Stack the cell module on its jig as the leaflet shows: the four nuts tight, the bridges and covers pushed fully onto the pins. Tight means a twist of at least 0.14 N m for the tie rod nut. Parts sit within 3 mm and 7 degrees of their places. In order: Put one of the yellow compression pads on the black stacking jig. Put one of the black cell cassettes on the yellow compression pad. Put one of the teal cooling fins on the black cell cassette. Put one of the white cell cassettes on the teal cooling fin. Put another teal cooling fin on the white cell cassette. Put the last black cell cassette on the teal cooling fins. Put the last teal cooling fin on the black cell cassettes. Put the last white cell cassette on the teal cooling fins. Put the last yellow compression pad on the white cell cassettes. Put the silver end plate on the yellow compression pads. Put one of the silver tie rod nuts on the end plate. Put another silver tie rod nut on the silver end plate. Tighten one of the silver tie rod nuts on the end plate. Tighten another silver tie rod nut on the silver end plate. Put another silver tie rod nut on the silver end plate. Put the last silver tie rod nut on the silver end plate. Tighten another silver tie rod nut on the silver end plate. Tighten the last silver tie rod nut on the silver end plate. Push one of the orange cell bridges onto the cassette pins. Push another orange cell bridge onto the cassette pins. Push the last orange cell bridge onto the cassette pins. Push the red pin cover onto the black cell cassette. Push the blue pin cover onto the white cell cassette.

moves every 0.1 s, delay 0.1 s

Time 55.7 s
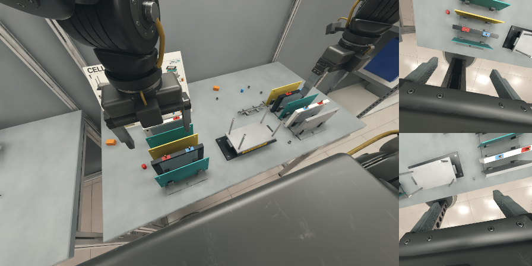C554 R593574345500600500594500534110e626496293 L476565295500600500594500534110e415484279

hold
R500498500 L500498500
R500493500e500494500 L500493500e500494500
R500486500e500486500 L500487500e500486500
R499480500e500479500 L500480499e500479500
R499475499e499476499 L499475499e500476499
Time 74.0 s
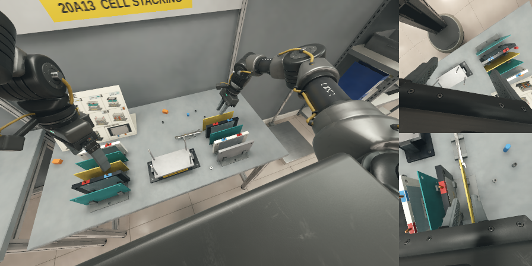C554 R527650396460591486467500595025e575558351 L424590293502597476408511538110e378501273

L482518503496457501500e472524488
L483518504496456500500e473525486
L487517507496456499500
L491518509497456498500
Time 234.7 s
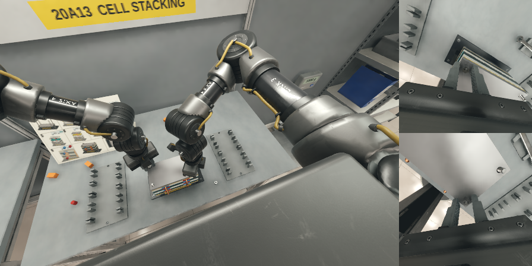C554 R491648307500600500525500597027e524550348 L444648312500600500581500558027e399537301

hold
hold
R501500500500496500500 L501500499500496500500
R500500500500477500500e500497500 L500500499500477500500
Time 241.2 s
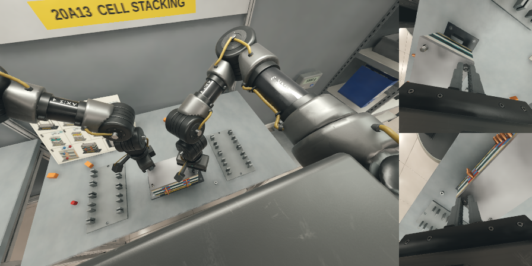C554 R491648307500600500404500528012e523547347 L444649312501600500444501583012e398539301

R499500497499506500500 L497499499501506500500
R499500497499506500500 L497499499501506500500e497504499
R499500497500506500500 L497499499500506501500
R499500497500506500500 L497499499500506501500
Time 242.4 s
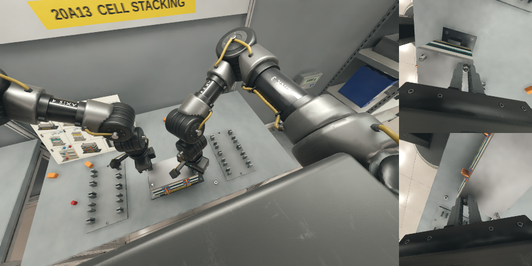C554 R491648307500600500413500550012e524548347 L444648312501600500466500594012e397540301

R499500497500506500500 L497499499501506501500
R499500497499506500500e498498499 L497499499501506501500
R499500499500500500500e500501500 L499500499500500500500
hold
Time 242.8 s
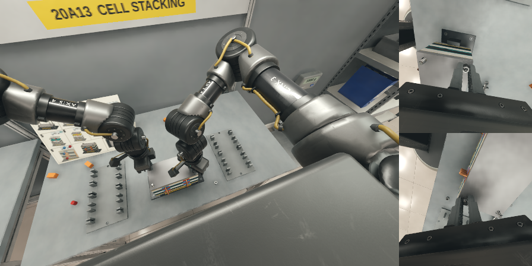C554 R491648307500600500417500556012e523548347 L444648312501600500473500596012e397540301

hold
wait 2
R499500499500500500500
R499500499500504500500
R499500499500508500500
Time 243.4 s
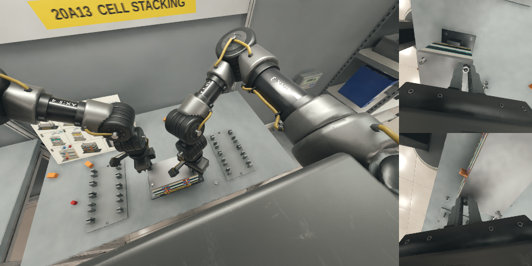C554 R491648307500600501416500555012e524548348 L444648312501600500471500596012e397540301

R499500499500511500500
R499500499500512500500
R500500499500497500500
hold
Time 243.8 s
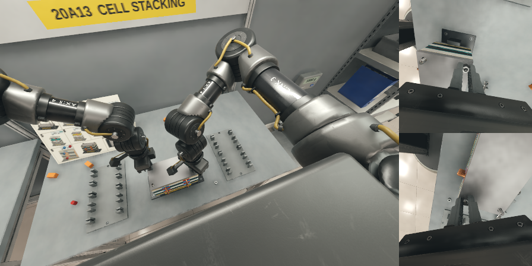C554 R491648307500600501423500564012e523548348 L444648312501600500471500596012e397540301

hold
R500500500
hold
R500500500500500500514 L500500499500500500515
L500500499500500500514
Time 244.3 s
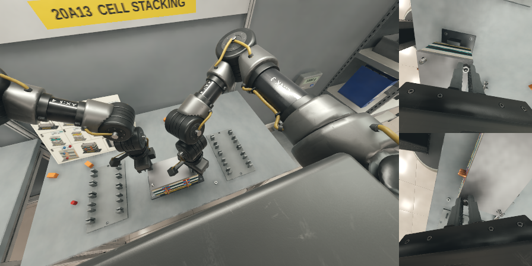C554 R491648307500600501419500559012e524548348 L444648312501600500471500596012e397540301

hold
hold
R500498500 L500498501
R500493500 L500493501
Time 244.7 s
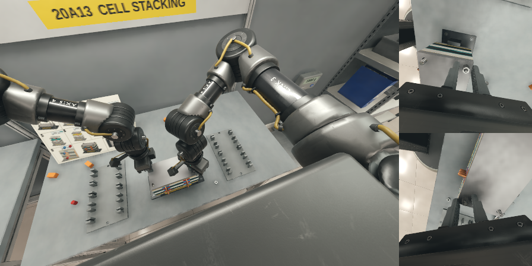C554 R491648307500600501420500559026e524548348 L444648312501600500471500596026e398540301

R501489503500499500511 L498487500500498500540
R505486509 L494480497499491500540
R511487519500499500500 L488476496498482501540
R519494532500498500500 L481476494496471502540
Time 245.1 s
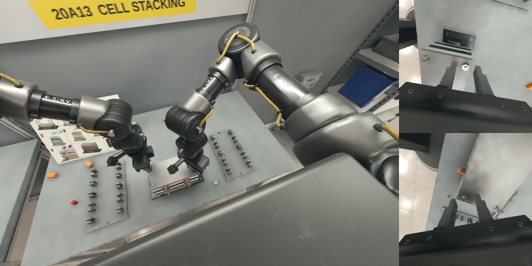C554 R492645309500600501419500559037e526545348 L444644312501600500467501594043e396536300

R525502543500497500500 L476479493495463503540
R528508549500497500500e553500510 L473481492495458503528
R528509550500497500500e550500507 L471482491495457503500e477487483
R528510550500497500500e548500504 L471482490494456502500
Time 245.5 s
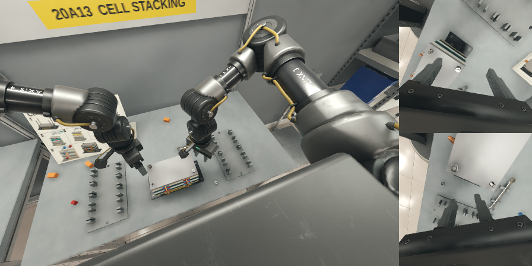C554 R501644323500600501417500556037e543543352 L435635309499600494428503570100e388531295

R527510549500497500500 L471482490494456502500
R528511550500497500500 L472482491494455501500
R528512550500497500500 L473484492494456499500
R527512550500497500500 L473485492494456498500
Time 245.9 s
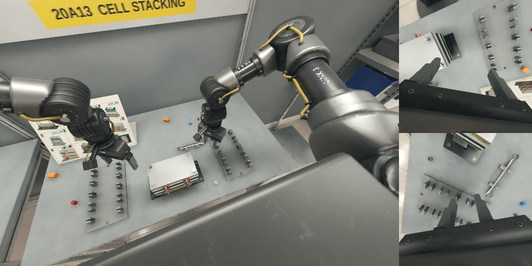C554 R512648343500600500415500553037e561544353 L424628306503599487401505516100e378527287

R527513550500497500500e527514497 L473485492495456497500e467497466
R527513548501497500500 L474485492495457497500e468498464
R528514548501497500500 L474485492495457497500e469500462
R528514549501497500500 L474485493496456496500
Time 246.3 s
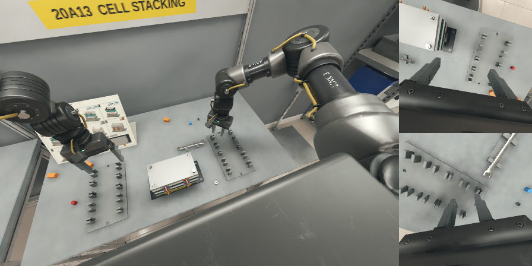C554 R523653362500600499413501549037e572549352 L413622303515598485410507457100e364526274

R527515548500497500500 L474486494497457496500
R527515548500497500500 L473487494498457495500
R526515548501496500500e495520501 L473487495499456494500
R526515547501497500500 L472488496500456494500
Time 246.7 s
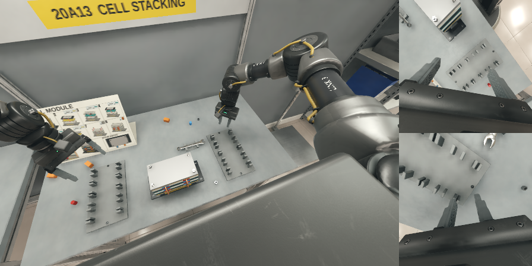C554 R534659382500600499411501545037e573553352 L403616301527596493450508414100e352528257

R522513540501497500500 L473488496500457494500e481509450
R516509530e485518500 L474488496500459494500e486507452
R509506518e490514500 L476490496500463495500
R504503507e496508500 L482493497500473496500
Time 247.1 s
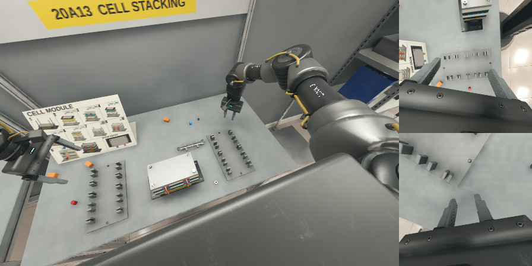C554 R543664398500600500409500541037e568561352 L392612299534593512508510401100e343532236

L489495499500484498500
R500500500 L496497500500493499500
hold
hold
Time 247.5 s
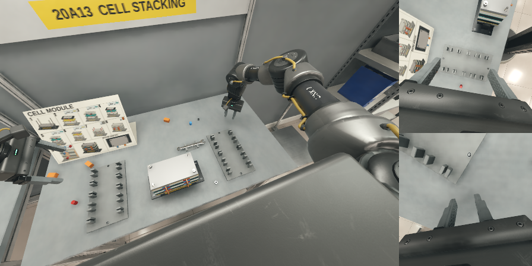C554 R544665400500600500409500542037e567563352 L387610299533592521534509406100e341534228

hold
hold
B502500508
B507500524
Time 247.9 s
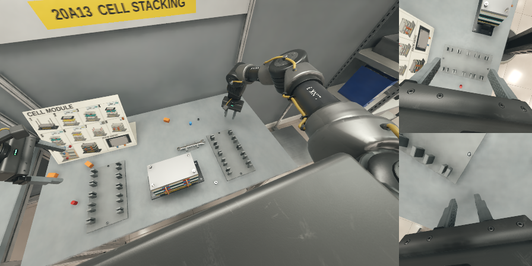C554 R544665399500600500409500542037e567563352 L387610299533592521534509406100e341534228

R498500501 L499501500 B513500543
L497502500 B517501557
R495500501499499499500 L495502500 B517501561
B516501556
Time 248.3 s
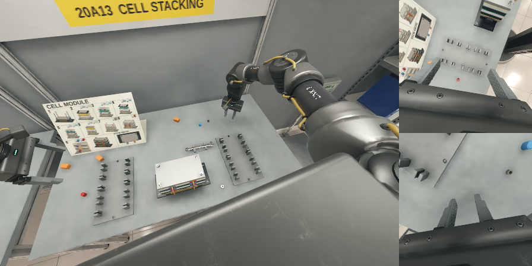C554 R544665400500600500409500542037e566563352 L386609299533592521534509406100e340534228

L500499498 B513501543
B508500525
R505500499 L505498500
R506501500
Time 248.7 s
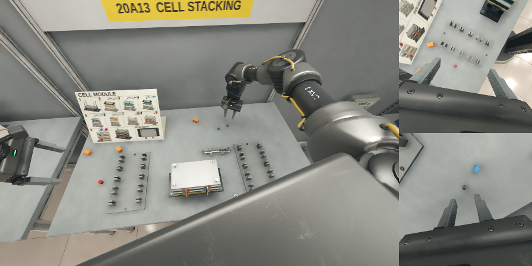C554 R544665399501600500409501541037e567563352 L387610298533592521534509406100e342534227

L503499501
hold
hold
hold
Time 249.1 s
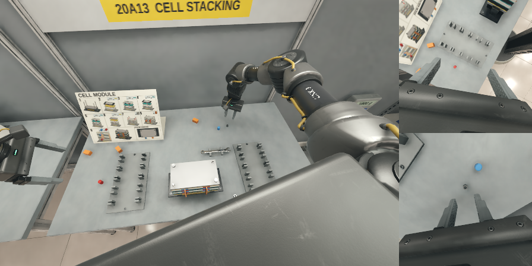C554 R544665399500600500409501541037e566563352 L387609299533592521534509406100e341534228

hold
hold
hold
hold
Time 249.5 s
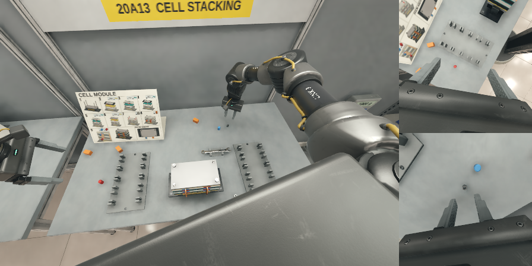C554 R544665400501600500409501541037e567563352 L387610299533592521534509406100e341534228

hold
R500504500
R501510499
R502520499
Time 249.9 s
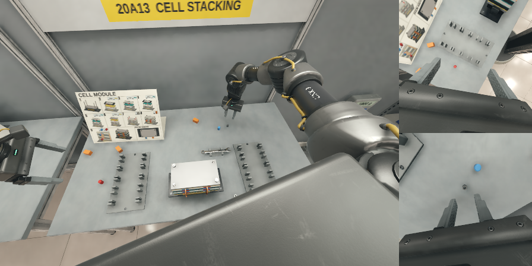C554 R545666400501600500409501541037e567563352 L387610299533592521534509406100e341534228

R503525499500501500500
R503524499
R501516499
R500508499
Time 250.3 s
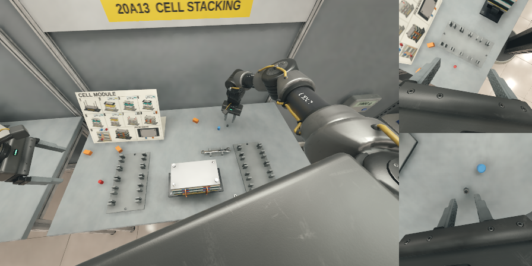C554 R545674399501600499409501542037e564570351 L387610299533592521534509406100e341534228

hold
hold
hold
R500500501
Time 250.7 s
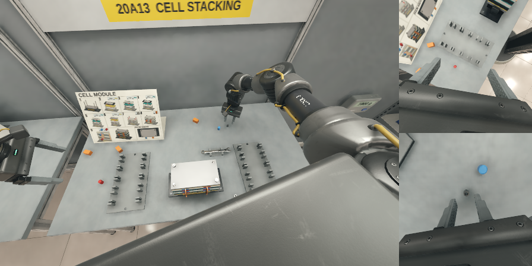C554 R545676399501600500409501542037e563571351 L387610299533592521534509406100e341534228

hold
hold
hold
R500503500501502500489
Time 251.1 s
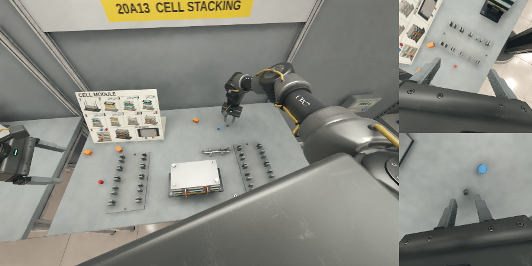C554 R545676399501600500409501542037e563571351 L387610299533592521534509406100e341534228

R500508500501504500500
R499514500500506500500
R498518500500507501500
R498519500
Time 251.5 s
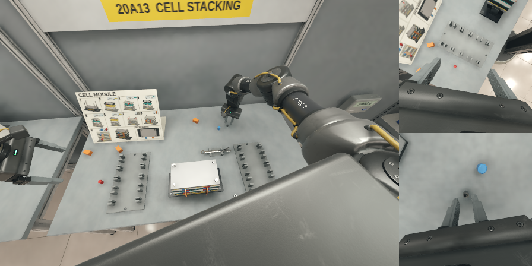C554 R545680399501600500412501547026e562574350 L387610299533592521534509406100e341534228

R500517500500503500500
R500513500
R500509500
hold
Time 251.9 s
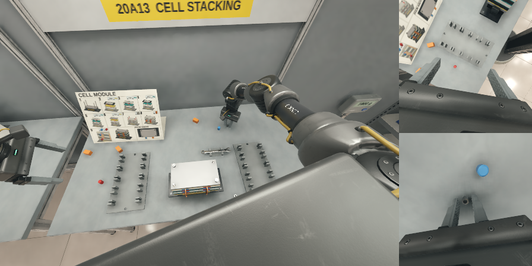C554 R545686399500600500414500550026e557581348 L387610299533592521534509406100e341534228

R500501500
hold
R501500500500500500474
hold
hold
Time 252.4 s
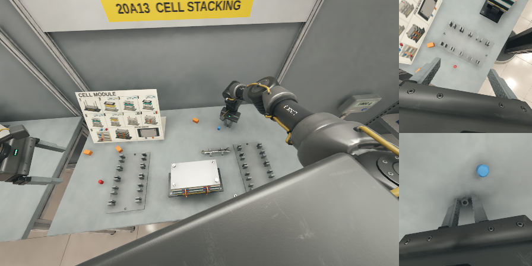C554 R545687399500600500414500550022e556582348 L387610299533592521534509406100e341534228

hold
hold
hold
R500495500 L506502503499497501460
R500488499 L514504506498494502460
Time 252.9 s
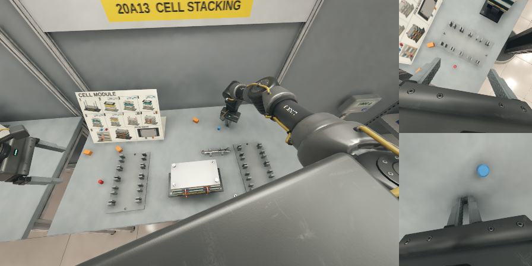C554 R545687399500600500413500550012e556582348 L387610299533592521534509407100e341534228

R500478498500497500500 L527508512497488504460
R500470496500492500500 L538512517496483505460
R500463491500482500500 L546515520494479506460
R499461485499473500500 L548516522493477506468e530489573
